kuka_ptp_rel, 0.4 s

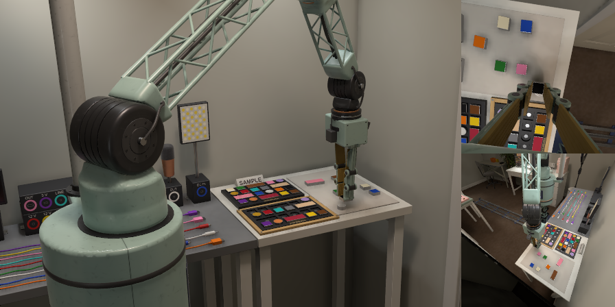R joints -26 56 95 0 29 26, 783 363 61, 1 0 -100, -1 -100 0, 27. Torso joints 226. Base. Camera -182 -1168 795, 34 88 -32, 93 -37 -4

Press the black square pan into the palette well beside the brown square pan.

PTP_REL {A1 -2.97, A2 -2.59, A3 8.42, A4 0.07, A5 -5.84, A6 2.91}
GRIP(17.5)
